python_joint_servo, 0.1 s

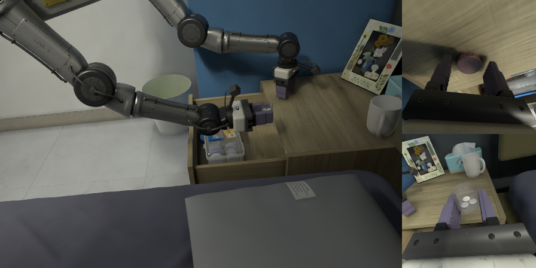R joints 29 -13 -44 36 21 24 -8, 596 154 572, 81 59 0, 59 -81 0, 33. L joints 31 7 27 52 -8 -83 151, 542 433 489, 0 0 -100, -5 -100 0, 56. Torso joints 176. Camera 922 -577 1100, -50 63 -59, 82 56 -10
right.servo_j([0.503, -0.233, -0.772, 0.632, 0.364, 0.421, -0.140])
right.gripper.move(0.033)
left.servo_j([0.539, 0.127, 0.478, 0.916, -0.142, -1.455, 2.638])
left.gripper.move(0.056)
torso.move(0.176)

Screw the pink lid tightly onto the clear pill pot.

right.gripper.move(0.001)
left.servo_j([0.545, 0.133, 0.477, 0.874, -0.141, -1.422, 2.633])
